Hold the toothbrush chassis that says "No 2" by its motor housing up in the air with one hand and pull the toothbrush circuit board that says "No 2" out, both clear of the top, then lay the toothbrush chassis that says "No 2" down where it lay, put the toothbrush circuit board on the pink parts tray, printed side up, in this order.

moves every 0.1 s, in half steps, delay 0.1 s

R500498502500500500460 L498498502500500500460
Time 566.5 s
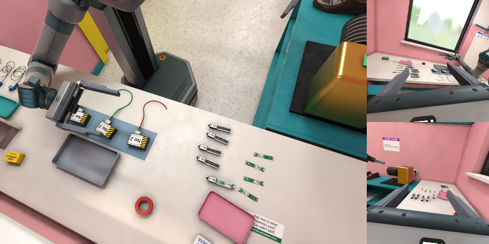C565 R432638320596507474474504404128e329672403 L558623408440507420425460553128e555663520

R509502493500500502460 L491504491500502496460
R524512478501500508460 L480514474501508488460
R544524456503500514460 L466528451502514478460
R566536433506502523460 L456540430503518468460
R579546418508502527482 L447550415503522462470
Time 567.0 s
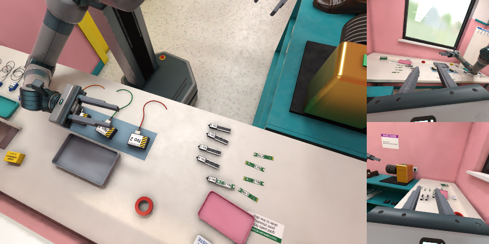C565 R437641315596513474474504404033e328668394 L554627403437513424425467557048e556661515

R588548411508502529500 L441554409504524458500
R592552409507504531500 L440554407504524458500
R596554410507504533500 L440556407504526456500
R598558414509504537500 L442556407504526456500
R601560420509504539500 L442556407504526456500
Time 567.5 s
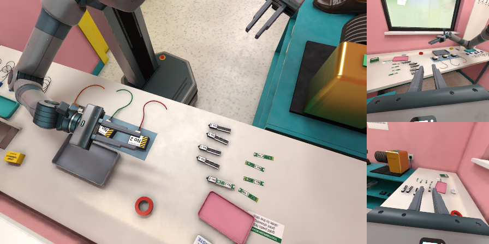C565 R455651297591533475472504404030e331655366 L543638384431532435429486569028e557655496

R590554433507504535500 L449548417503522462500
R570544452506504529500 L459538436503516470500
R553532466504502522500 L470528455502512476500
R540526477504502518500e553486446 L477522466502510480500
R538524479503502516500e569532464 L479518468502508482500
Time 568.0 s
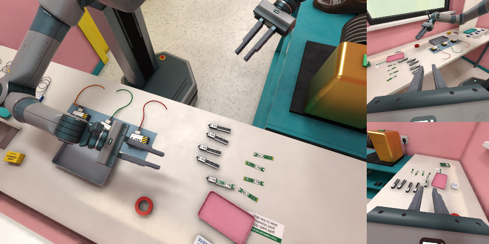C565 R469661287583551476470503405030e341642345 L535646371432547444436499577028e555648483

R538526481505502516500e584566475 L479520466501508484500
R544530480504502518500e604582477 L477522462502510482500
R550532482504502520500e616580476 L475524460502512480500
R556532483506502523500e625570474 L474524456502512480500
R559536485506502525500e629558473 L472526453502512478500
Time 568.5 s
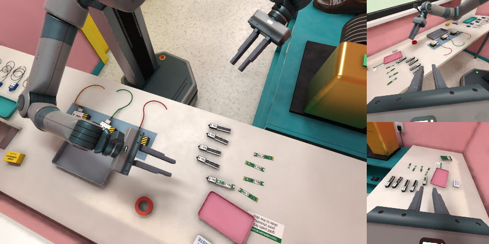C565 R478667282575561477469502405030e359655340 L530650364434556449442505581028e553644474

R567542486508502529500e645550470 L466532445500514474500
R575550488507502533500e657542471 L463536437501516470500
R585556491509502537500e673534472 L456542426503520466500
R591562496509504541500e690532484 L453546416503522462500
R584556499509504539500e687528496 L449550411504524458500
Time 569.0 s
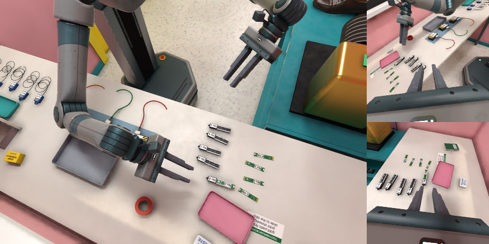C565 R492678279560577480467501406030e389664335 L523658351441568458454514587028e547637459

R572546504507502533500e666522506 L451550410502524458500
R550530506506502525500e620512508 L457544420501520462500
Re572506506 L463536435503516468500
L473524458502512476500
R504498504 L486512477
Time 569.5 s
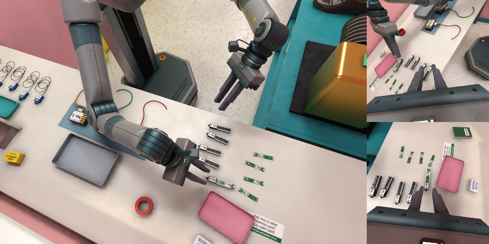C565 R502684279547587483466500406030e411667336 L515667336453581466470521593028e535626442

hold
hold
hold
L498498502
hold
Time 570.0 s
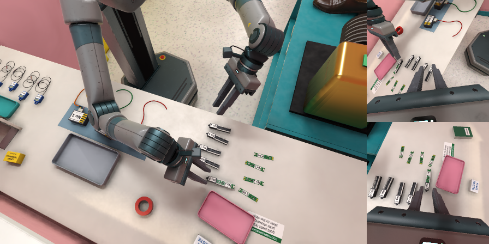C565 R502684280547587483466500406030e411667336 L515667334455583467472522593028e533625440

hold
L498498504
R498496504 L498496506
hold
L498496506
hold
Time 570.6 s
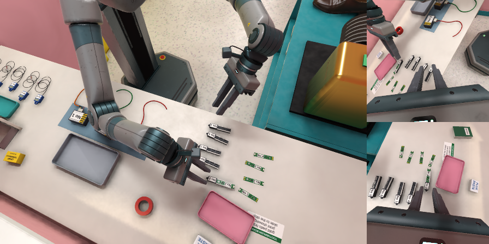C565 R502684280547587483466500406030e411667336 L514667334455583467472522593028e534625440

R500496504
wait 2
R508512501500498500500
R516528499
R524544498e528520520
R526548498e540528529
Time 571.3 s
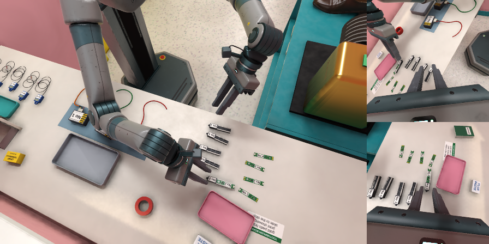C565 R504688280547587484467500406030e412668337 L514667334455583467472522593028e534625440

R524544498498500500500e538526527
R520536500
R512524499
hold
hold
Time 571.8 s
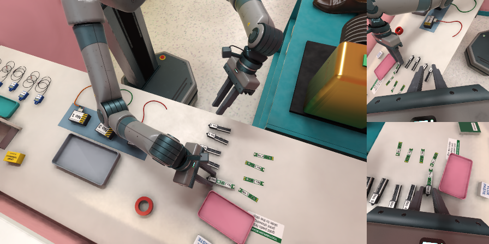C565 R508695279547587483467500406030e417672340 L514667334455583467472522593028e534625440

hold
hold
R500498504500500500470
hold
hold
hold
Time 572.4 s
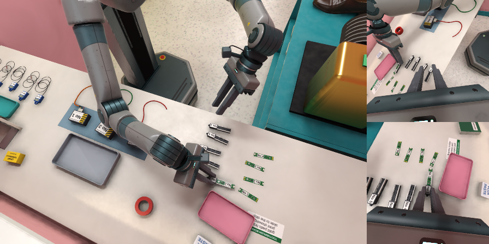C565 R508695279547587483467500406017e417672341 L514667334455583467472522593028e534625440

R500496502
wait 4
R500496502
hold
hold
R500492502 L498492504
R500478502e504482500 L498480504e494484496
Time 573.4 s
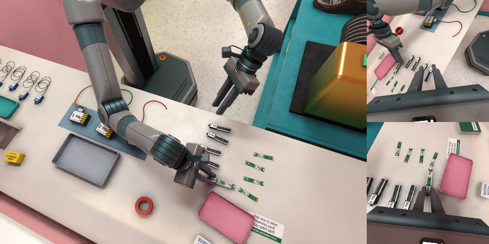C565 R508695279547587483467500406017e417672340 L514667334455583467472522593028e534625440

R500460502e504464500 L500460504e494466496
R500440502e504448498 L500442504e494448496
R500432504e506440499 L498434504e496440496
R500432504e504440498 L498434504e496438496
R500438502e504442500 L498440504e496440496
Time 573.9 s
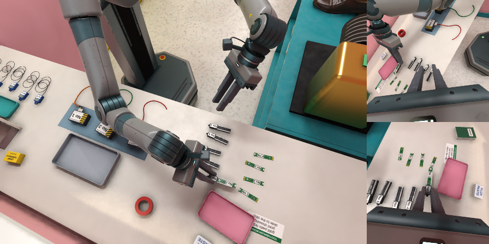C565 R508685279547587483467500406017e418663340 L514658334455583467472522593028e534617440

R500452502e502446502 L500454504e494448496
hold
hold
hold
hold
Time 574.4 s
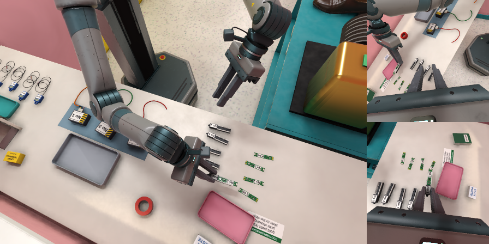C565 R508680279547587483467500406017e417657340 L514652335455583467472522593028e533611441

hold
R492486523496492498500
R484474547494482498500
R473460578488470497500
R465448601486462497500
R460442619484456497500
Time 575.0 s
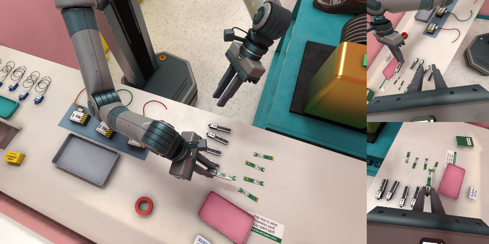C565 R506676286549585484475496403017e411659342 L514652334455583467472522593028e533611441

R459438627484452497500
R457438631484450497500
R457436631484450497500
R457438629484450497500e446494497
R459440625484452499500e452490496
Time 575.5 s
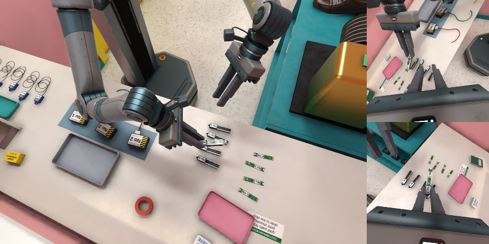C565 R498665309555583490505485401017e399661344 L514652335455583467472522593028e533611440

R465450605488460499500e464488493
R473460584490468499500
R484474553
R492486529498488500500
hold
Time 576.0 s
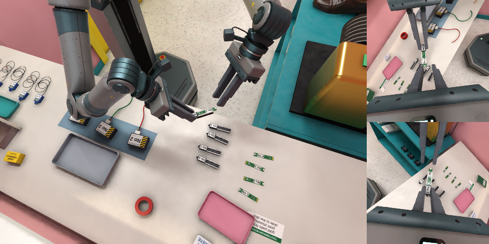C565 R493657326558582496527477406017e394659343 L514652335455583467472522593028e533611440

R498496506
hold
hold
L488500497
L479506492498500502500
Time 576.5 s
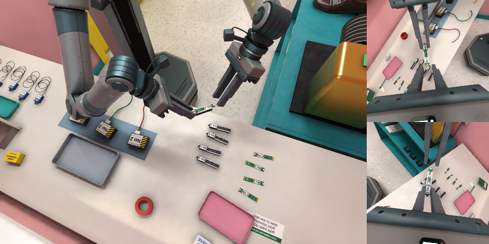C565 R492657327558582498528477407017e394659343 L514652334455583467472522593028e533611440

L469510487
L467510489
L475506492
hold
hold
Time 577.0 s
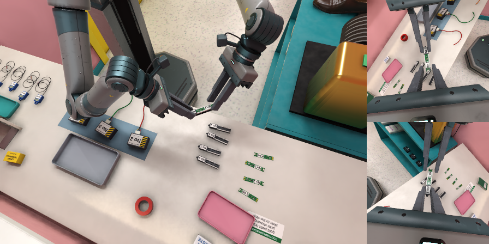C565 R492657327558582498528477407017e394659343 L509654332454582466472523593028e531612439

hold
L498498504498500500472
hold
hold
hold
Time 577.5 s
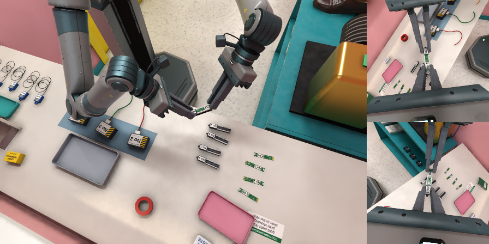C565 R492657327557582498528477407017e394659343 L509654332454582466472523593013e531612439

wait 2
L508496505
L515496507
L527496512
L539496517
L548496520
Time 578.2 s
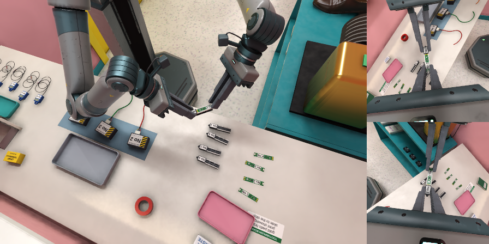C565 R493657327558582498528477407017e394659343 L511654332454582466472523593013e531612439

L554496521
L556496521
L556496523
L552496522
L545496520
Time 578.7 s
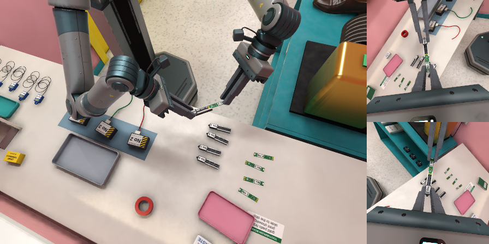C565 R492657327558582498528477407017e394659343 L522654336454582466472523593013e536610442

L531494515
hold
hold
hold
L500498504
hold
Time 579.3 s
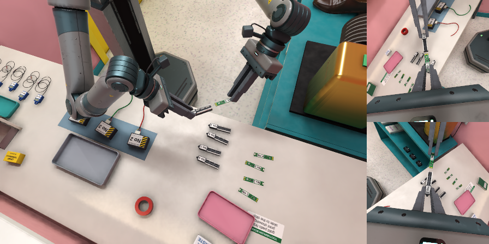C565 R492657327557582498528477407017e394659343 L526654337454582466472523593013e537609443

hold
hold
L500498504
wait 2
R505508484502506500500
R513520463506516501500
R522536434510526501500
R529548412512536501500
R535556397512542501500
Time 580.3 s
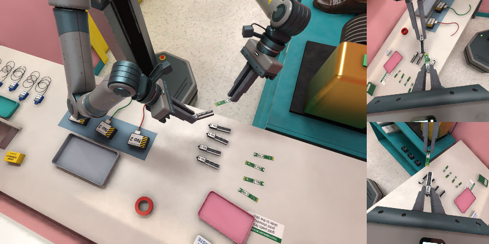C565 R495660320557582496521481404017e396660344 L526654337454582466472523593013e537609443

R535560389514544503500 L496496502
R538562385514546503500 L478498498
R536562383514546503500 L457498490
R536564383514546503500 L433500482
R536566385514546503500 L421500479
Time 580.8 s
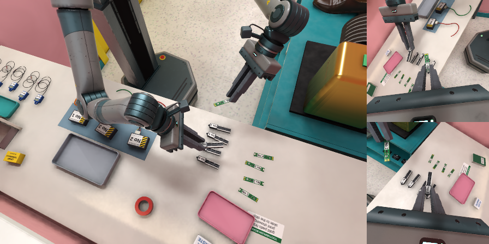C565 R502672299553584489493492401017e406661344 L523654336454582466472523593013e536610442

R533570390512544501500 L421500479
R530576406510540501500e579504513 L431500484
R520578433506528501500e562514521 L455498490
R511576465 L472496496500500502500
R505564484500508500500
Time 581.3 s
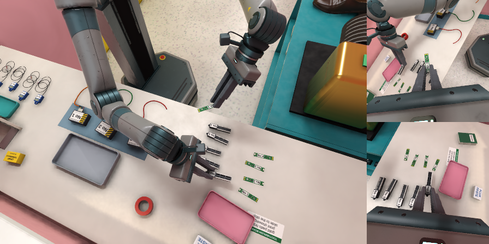C565 R507687280549586484469500405017e418662346 L510654332454582466472523593013e532612440

R500548496
R500528500
L500498504
hold
hold
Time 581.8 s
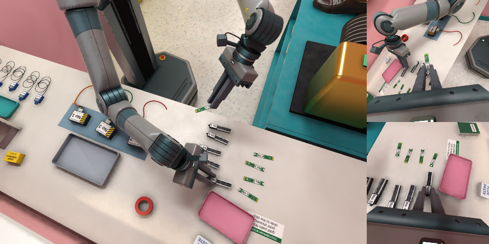C565 R508695279548586483467500406017e418664348 L509654332454582466472523593013e531612439

hold
hold
R498498504500500502511
hold
hold
R500496502500500500500
